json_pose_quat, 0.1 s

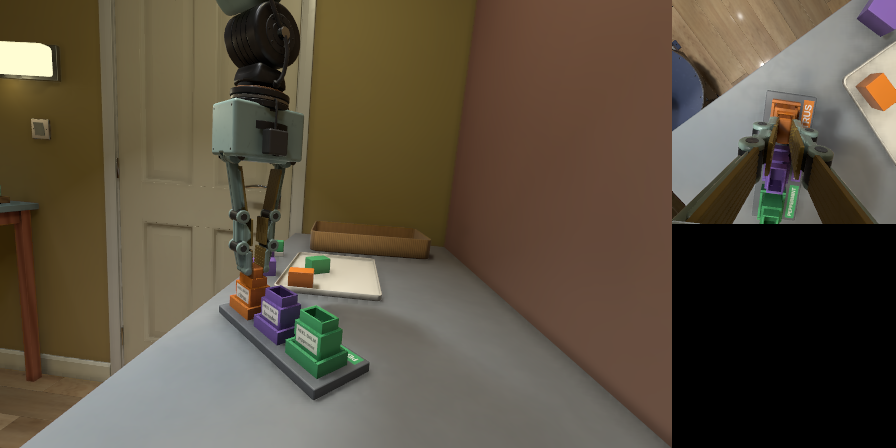R 701 73 106, 0 0 -100, 100 -3 0, 17. Base. Camera 441 -385 252, 69 71 -15, 72 -69 8
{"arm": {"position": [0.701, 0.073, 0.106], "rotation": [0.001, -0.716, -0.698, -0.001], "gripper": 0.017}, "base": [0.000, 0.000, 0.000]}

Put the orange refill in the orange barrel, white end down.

{"arm": {"position": [0.701, 0.073, 0.105], "rotation": [0.001, -0.716, -0.698, 0.000], "gripper": 0.035}}
